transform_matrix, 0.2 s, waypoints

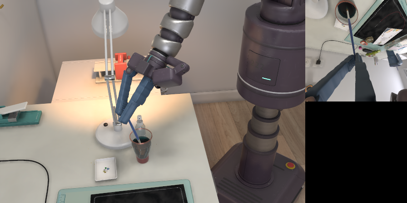R 732 -135 234, 74 -6 -67, 4 100 -5, 3. Camera 1233 450 863, -59 -54 -60, -66 75 -4
matrix: -0.668 0.039 0.743 0.732 -0.013 0.998 -0.064 -0.135 -0.744 -0.052 -0.666 0.234; gripper: 0.003

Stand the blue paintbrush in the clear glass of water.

matrix: -0.667 0.039 0.744 0.732 -0.013 0.998 -0.064 -0.135 -0.745 -0.052 -0.665 0.217; gripper: 0.000
